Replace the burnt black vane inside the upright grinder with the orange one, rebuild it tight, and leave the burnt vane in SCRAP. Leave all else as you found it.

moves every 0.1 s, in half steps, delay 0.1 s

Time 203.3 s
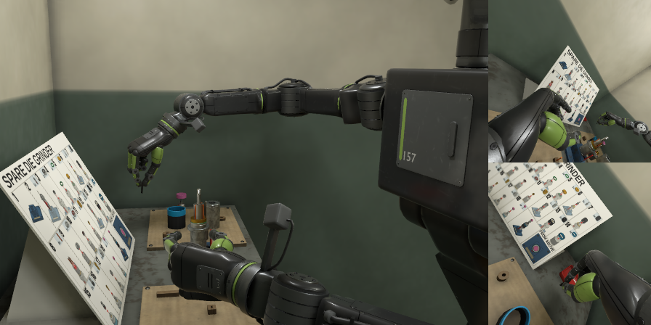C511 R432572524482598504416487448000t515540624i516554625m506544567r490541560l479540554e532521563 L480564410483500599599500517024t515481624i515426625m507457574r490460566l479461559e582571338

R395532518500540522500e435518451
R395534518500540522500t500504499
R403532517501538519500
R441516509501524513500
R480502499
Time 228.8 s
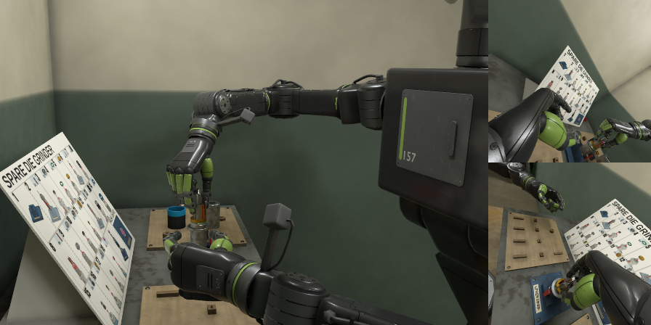C511 R475569472511599494448500415017t515523625i515568625m506544573r490540564l479539559e525523558 L480564410483500599599500517024t515481624i515426625m507457574r490460566l479461559e582571338

Rm500500501r500500501
hold
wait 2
R504480499
R503464497500496500500
R501466497499478503500
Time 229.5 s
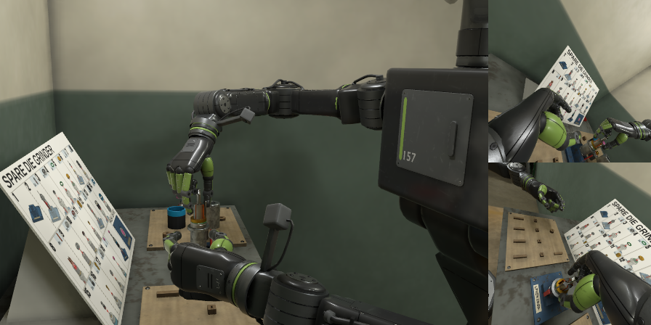C511 R475568472511599494448500415025t515519624i515575625m506544574r490540566l478539559e525522558 L480564410483500599599500517024t515481624i515426625m507457574r490460566l479461559e582571338

R501476497499458503500
R504486499498436505500
R504494499499418507500
R503496497499410507500e452504455
R503496497496410506500
